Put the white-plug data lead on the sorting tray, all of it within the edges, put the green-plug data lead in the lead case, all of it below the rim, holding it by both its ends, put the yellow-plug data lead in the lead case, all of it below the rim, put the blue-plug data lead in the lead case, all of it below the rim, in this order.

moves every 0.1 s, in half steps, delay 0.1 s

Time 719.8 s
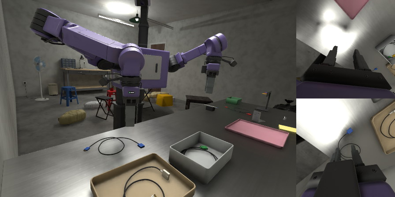C513 R484553372501600499514499401036e404476396 L577528423500600500471500404051e606460501

R447510528
R472506516502510502503 L502500500
hold
hold
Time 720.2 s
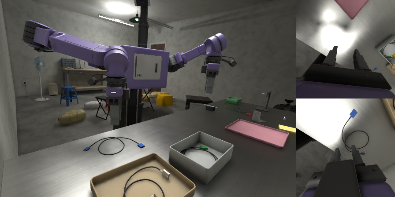C513 R476554376501600500504500400039e397481400 L577528423500600500471500404051e606460501

hold
hold
R500500500
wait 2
R502522500500502500500
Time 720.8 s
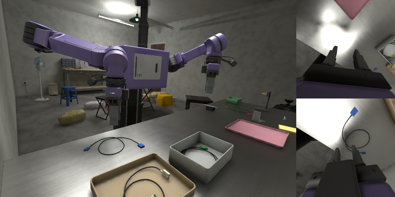C513 R475554376500600500504500400039e397481400 L577528423500600500471500404051e606460501

R504546499
R504568499500504500500
R506578499500504500500e525508478
R504574499
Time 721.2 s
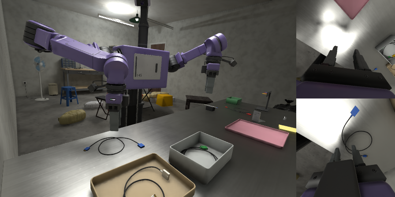C513 R476564376500600500502500400039e399481397 L577528423500600500471500404051e606460501

R504562499
R502542500
hold
hold
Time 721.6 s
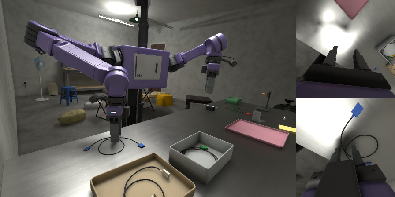C513 R477571376500600500501500400039e402482395 L577528423500600500471500404051e606460501

R500502500500502500461
hold
R500502502500500500500
hold
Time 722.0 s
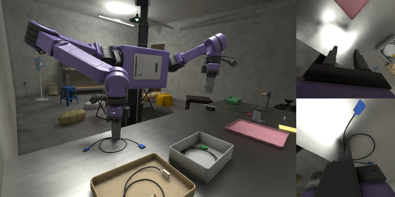C513 R477571376500600500501500400002e402482395 L577528423500600500471500404051e606460501

hold
hold
R500482500
R500458500
R500422500
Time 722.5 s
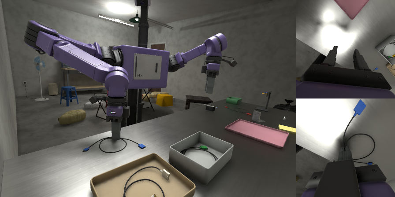C513 R476567376500600500501500400002e401482396 L577528423500600500471500404051e606460501

R500392500
R504372499e481482521
R512364496500498500500
R535370487500492500500
